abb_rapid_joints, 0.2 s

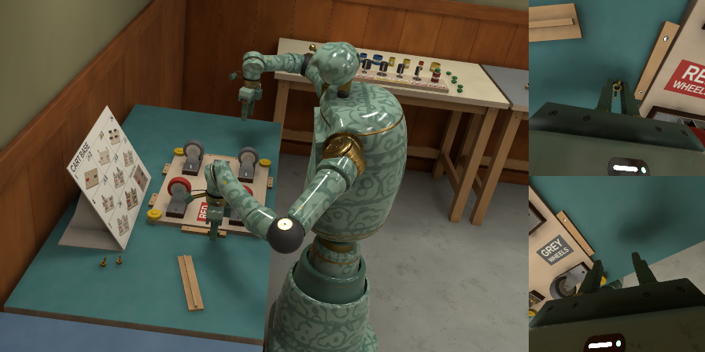R joints 95 77 -76 125 -127 121 24, 391 -347 158, 1 0 -100, -30 -96 0, 52. L joints 60 60 -57 119 113 -119 -86, 424 291 43, 0 -1 -100, 3 -100 1, 15. Torso joints 286. Base. Camera 306 1670 1073, -1 -86 -50, -99 -6 12
T_ROB_R: MoveAbsJ [94.7,77.0,-76.2,124.9,-127.3,120.8,23.9], vmax, fine, tool0;
T_ROB_R: g_MoveTo 51.8;
T_ROB_L: MoveAbsJ [60.3,60.3,-56.8,118.8,113.4,-119.0,-86.2], vmax, fine, tool0;
T_ROB_L: g_MoveTo 14.8;
Set_torso [285.7];
Set_base [0.0,0.0,0.0];

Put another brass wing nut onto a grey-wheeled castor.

T_ROB_R: MoveAbsJ [94.7,77.1,-76.2,125.0,-127.3,120.7,23.9], vmax, fine, tool0;
T_ROB_L: MoveAbsJ [68.3,54.1,-62.8,117.1,117.3,-122.3,-63.2], vmax, fine, tool0;
T_ROB_L: g_MoveTo 0.0;
